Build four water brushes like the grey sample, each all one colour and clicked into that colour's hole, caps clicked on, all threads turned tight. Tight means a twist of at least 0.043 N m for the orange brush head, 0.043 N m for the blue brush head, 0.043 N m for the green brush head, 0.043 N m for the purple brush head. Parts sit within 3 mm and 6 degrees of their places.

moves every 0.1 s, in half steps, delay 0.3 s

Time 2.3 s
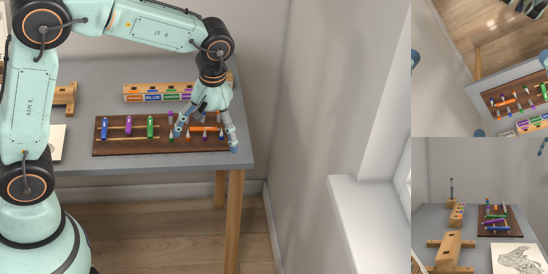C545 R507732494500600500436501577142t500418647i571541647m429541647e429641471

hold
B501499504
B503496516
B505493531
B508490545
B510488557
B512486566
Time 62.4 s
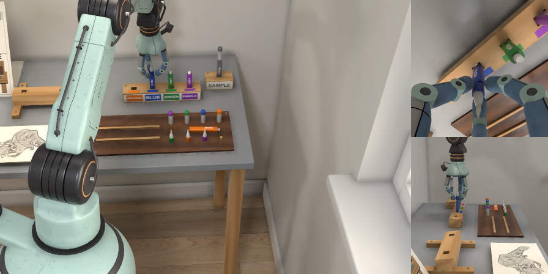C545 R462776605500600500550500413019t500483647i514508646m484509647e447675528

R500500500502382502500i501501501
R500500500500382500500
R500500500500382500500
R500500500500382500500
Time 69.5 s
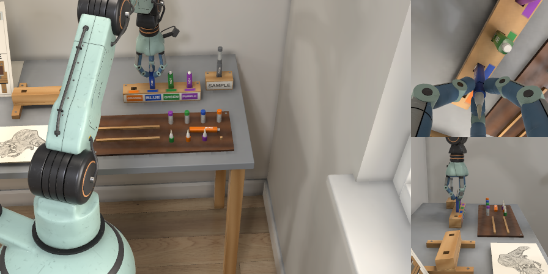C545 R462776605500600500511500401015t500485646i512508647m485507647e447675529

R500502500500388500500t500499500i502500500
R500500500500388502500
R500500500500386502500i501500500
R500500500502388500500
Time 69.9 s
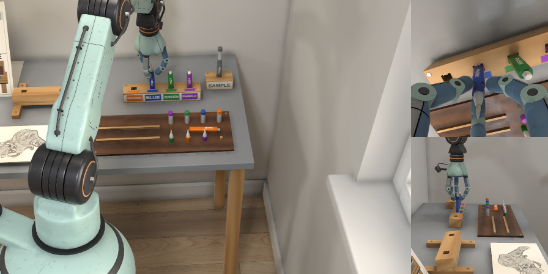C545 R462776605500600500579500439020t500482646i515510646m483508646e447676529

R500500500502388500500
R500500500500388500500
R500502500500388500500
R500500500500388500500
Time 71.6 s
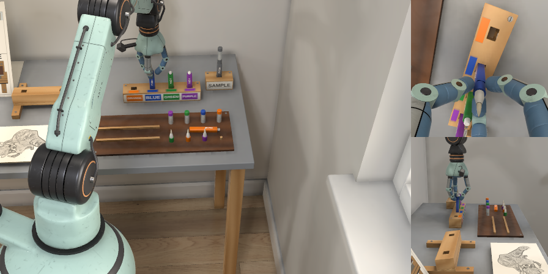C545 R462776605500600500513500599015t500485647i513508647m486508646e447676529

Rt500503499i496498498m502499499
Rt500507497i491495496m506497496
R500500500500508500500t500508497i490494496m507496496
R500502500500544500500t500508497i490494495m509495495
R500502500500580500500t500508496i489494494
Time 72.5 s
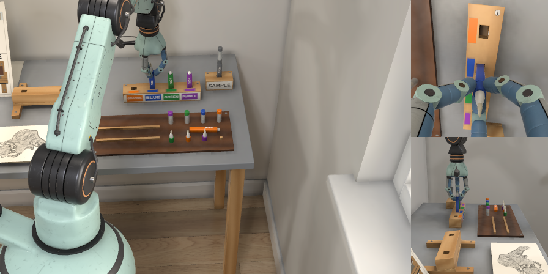C545 R462776605500600500543500590010t500487647i512507647m489505646e447676529

R500500502500602500500
R500500502500600500500
R500500500498602500500i484493491m511492493
R500500500498600500500
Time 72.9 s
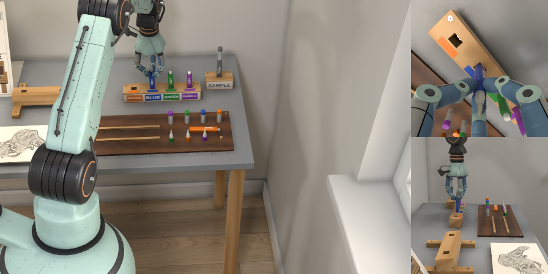C545 R462777605500600500594500534009t500487646i512507647m490505646e447676529

R500500500500592500500i482497491m509490493
R500500500500582500500
R500500500500568500500t500510495i481498491m508488493
R500500500500552500500
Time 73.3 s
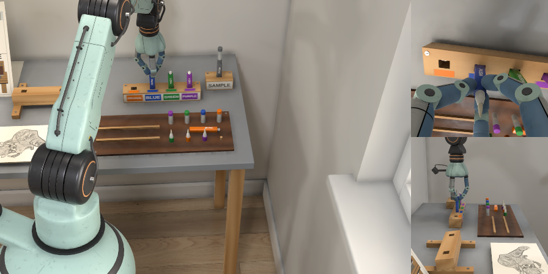C545 R462777605500600500592500460009t500488646i514503647m492508646e447676529

R502500500500528500500i480499491m506486494
hold
Ri479501491m505484494
hold
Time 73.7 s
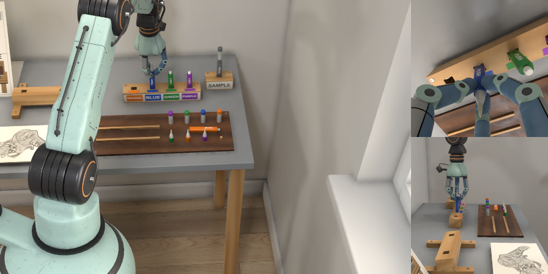C545 R461777605499600500560500420010t500488646i514503646m493509645e447676529

R500500500500494500500i479502491m506483493
R500502498500462500500
R500502494500430500500
R501502492500426500500
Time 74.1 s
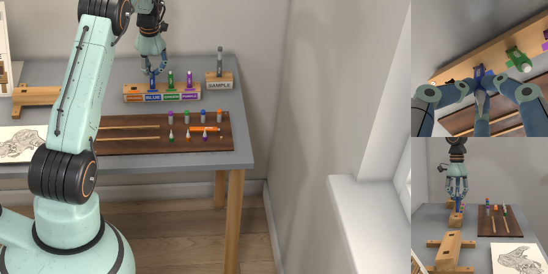C545 R462777605499600500557500418009t500488646i513503646m492509646e447676529

R501502492500438500500
R501502492500460500500t500512494i486495492m507487493
R500502494500482500500i491493494m508489493
R500502500i501492499
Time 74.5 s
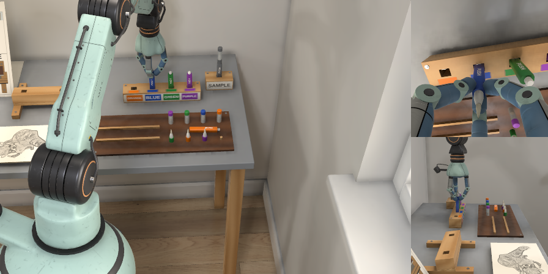C545 R462777605500600500585500448009t500486647i508509646m490505646e447675529

R500500506i503491500
R499500510
R499502508t500512494i505491500m507492495
Rt500511495i507491501m505495496
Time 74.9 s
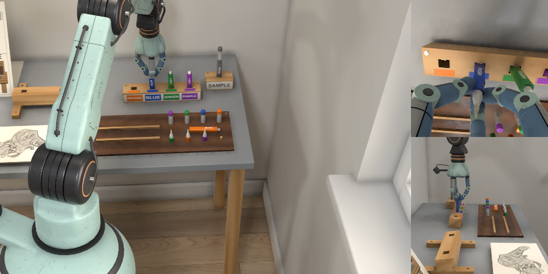C545 R462777604500600500594501465008t500485647i500510643m490503646e447675528

R500502502t499512494i506489500m507494495
Rt499513494i504488499m508493495
Rt499514493i503486498m509492494
Rt499511495i500493499m507494496
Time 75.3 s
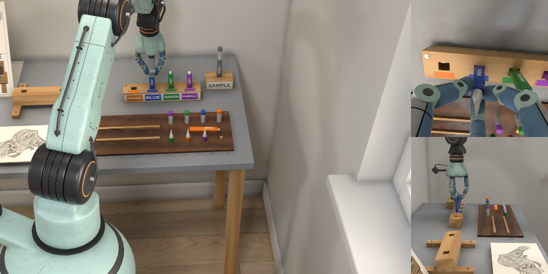C545 R462777605500600500593500464008t500485647i502510644m490503646e447676529

Rt500504499i501497500m502498499
R500500502t500499500i501501500m499501500
Rt500497500i503501500m497501500
Rt500495499i505502500m496502499
Rt500493499i513503502m492505500
Rt500496500i516501503m493505501
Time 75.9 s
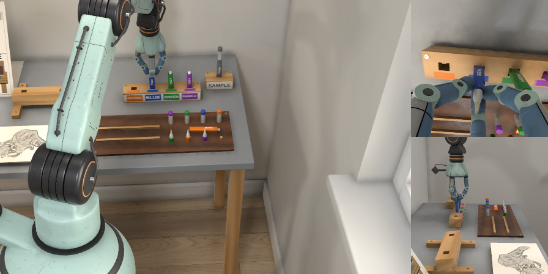C545 R462776606500600500593500464010t500484648i502511644m489504646e447676529

Ri512499502m495504501
Ri506498501
Rt500501500
R500494500m500501500
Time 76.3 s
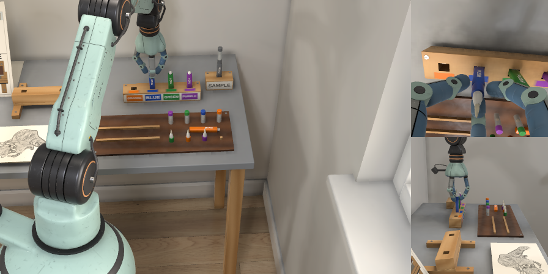C545 R462777606500600500593500464024t500478647i513513645m483508646e447676529

R500476500
R500454498500496500500
R503434490500486500500
R507422478500472500500
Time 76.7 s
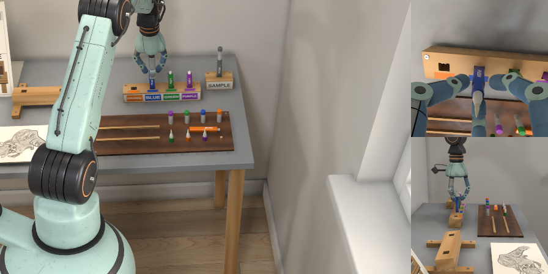C545 R462776606500600500593500464027t500478647i519511646m481510646e447676529

R518430447500450500500
R528452416500434500500
R533474398500422500500
R535492394498414500500
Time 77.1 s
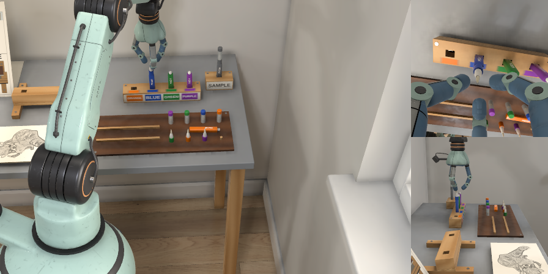C545 R462763603500600501597500475027t500479647i519511646m481511646e446670524

R537498392498406500500
R537502392498404500500
R535508392498404500500
R533522398498406500500
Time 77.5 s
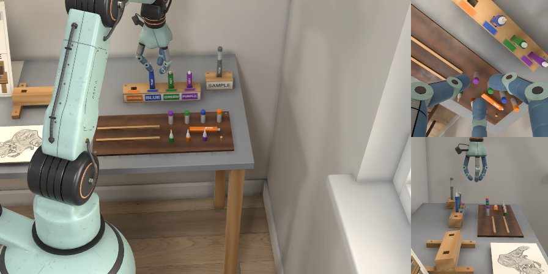C545 R469756583500600501595500531027t500479647i519511646m481511646e447656508

R525554420498410500500
R518584447498416498500
R510594475500430498500
R503588490500446500500
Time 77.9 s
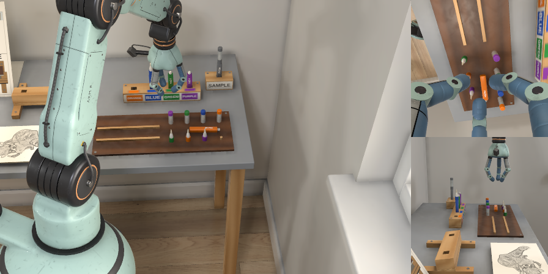C545 R477758560500600500551500586027t500479647i519511646m481511646e447648495

R500570498500464500500
R500552500500480500500
R500528500500492498500
R500508500500498498500
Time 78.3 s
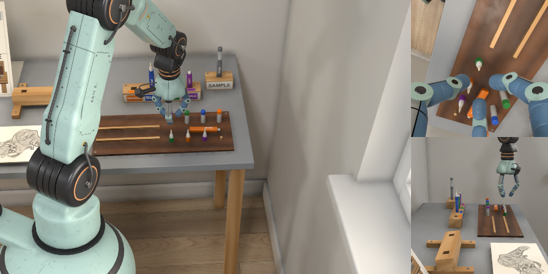C545 R479777553500600500500500600027t500479647i519511646m481511646e451652500

hold
hold
R498516500
R498532498
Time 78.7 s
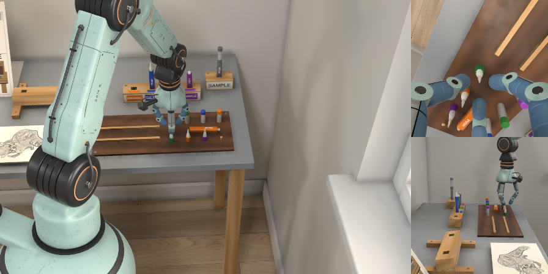C545 R479784553500600500490500600027t500479647i519511646m481511646e453655504

R498544498
R500546500
R500540500
R500530500
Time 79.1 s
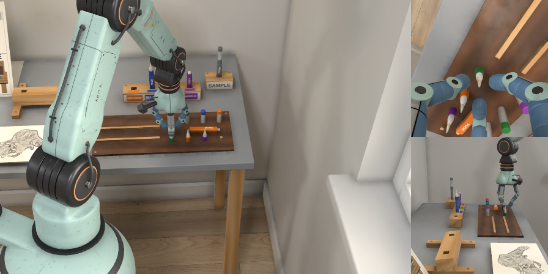C545 R479788553500600500491500600027t500479647i519511646m481511646e454657506

R500518498
hold
hold
hold
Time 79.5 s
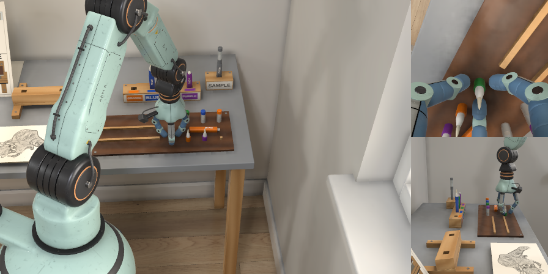C545 R479796553500600500491500600027t500479647i519511646m481511646e457661511

Rt500506499i497498500m504498500
hold
Rt500506500i497498501
Rt500504500i496498500m504498500
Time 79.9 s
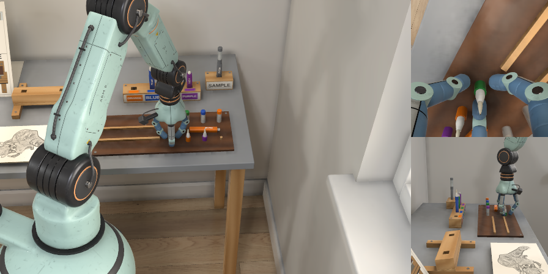C545 R479797553500600500491500600027t500479647i519511646m481511646e457662512

Rt500504500i496498500m504498500
Rt500505500i495497500m504498500
Rt500505500i496498500m504498500
Rt500499500i498499500m499500500
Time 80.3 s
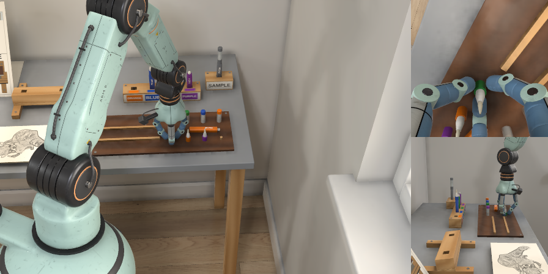C545 R479797553500600500491500600016t500486646i515509647m486508646e457662512

Rt500504497i494496496m506496496
Rt500509494i488493492m512493492
Rt500514493i484491490m517490490
Ri485492491m516491491
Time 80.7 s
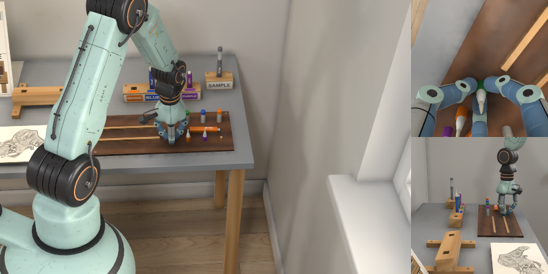C545 R479797553500600500491500600012t500487647i513507647m487508647e457662511

Rt500512494
hold
hold
R500476502500494500500
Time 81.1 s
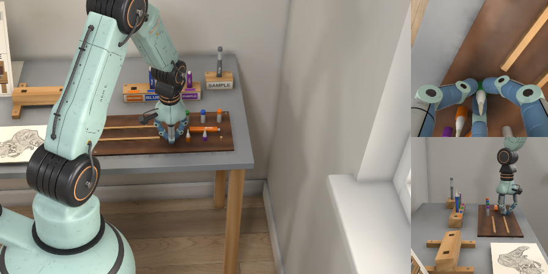C545 R479797553500600500491500600009t500489646i511506646m488507646e457662512

R500450504500482500500
R499430516500454500500
R498422532500426500500
R498430554500406502500
R497450570500396502500
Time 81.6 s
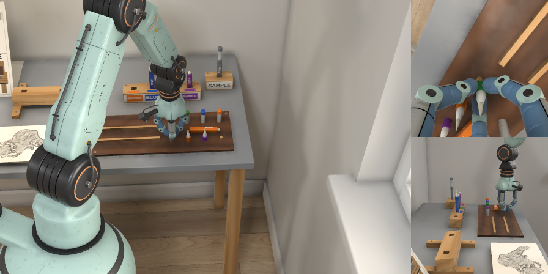C545 R479792553500600500484500599009t500489646i511506646m489507646e456659509

R497468580500390500500
R497478580500390500500
R497482580500390500500
R497482580502390500500
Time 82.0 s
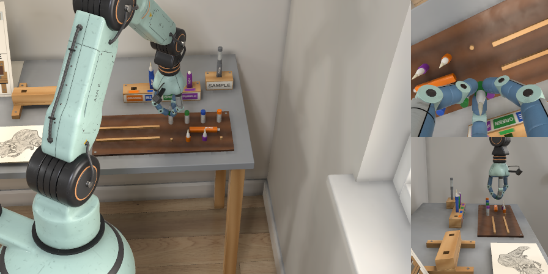C545 R479777564500600500427500568009t500489646i511506646m489507646e452656506

R497482582502390500500
R496482584502392500500
R496482584502402500500
R496484584502412500500
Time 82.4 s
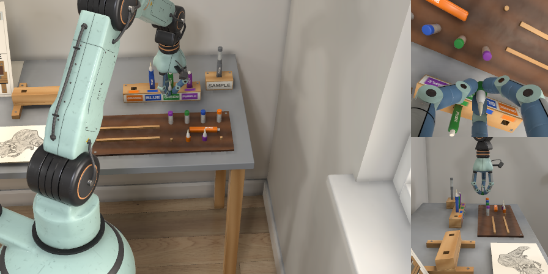C545 R478772581500600500400500492009t500489646i511506646m489507646e452662514

R497492570502434500500
R497502550502458500500
R498504526502480500500
hold
